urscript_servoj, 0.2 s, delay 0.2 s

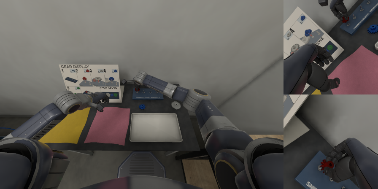R joints 4 65 -79 59 36 -60 50, 620 42 85, -1 0 -100, 98 21 -1, 13, tips 15 31 124, 21 58 125, 4 60 125, -12 53 122, -27 56 109. L joints 84 65 -96 127 49 -68 30, 403 231 164, 0 0 -100, -97 25 0, 46, tips 15 -16 124, 21 -77 125, 4 -77 125, -12 -78 122, -28 -80 109. Torso joints 634. Base. Head 0 53. Camera 108 2 668, 60 0 -80, 0 -100 0
servoj([0.0725, 1.1354, -1.3793, 1.0384, 0.6244, -1.0507, 0.8764]) # right
rq_move(220) # right
set_thumb([0.015, 0.031, 0.124]) # right
set_index([0.021, 0.058, 0.125]) # right
set_middle([0.004, 0.060, 0.125]) # right
set_ring([-0.012, 0.053, 0.122]) # right
set_little([-0.027, 0.056, 0.109]) # right
servoj([1.4640, 1.1297, -1.6688, 2.2196, 0.8480, -1.1896, 0.5168]) # left
rq_move(133) # left
set_thumb([0.015, -0.016, 0.124]) # left
set_index([0.021, -0.077, 0.125]) # left
set_middle([0.004, -0.077, 0.125]) # left
set_ring([-0.012, -0.078, 0.122]) # left
set_little([-0.028, -0.080, 0.109]) # left
set_torso([0.634])
set_base([0.000, 0.000, 0.0000])
set_head([0.0011, 0.9187])

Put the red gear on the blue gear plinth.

servoj([0.0621, 1.1073, -1.3854, 1.0102, 0.6011, -1.0162, 0.8824]) # right
rq_move(255) # right
set_thumb([0.016, 0.045, 0.120]) # right
set_index([0.021, 0.050, 0.122]) # right
set_middle([0.004, 0.054, 0.122]) # right
set_little([-0.028, 0.056, 0.109]) # right
set_little([-0.027, -0.080, 0.109]) # left
set_base([0.000, 0.000, -0.0001])
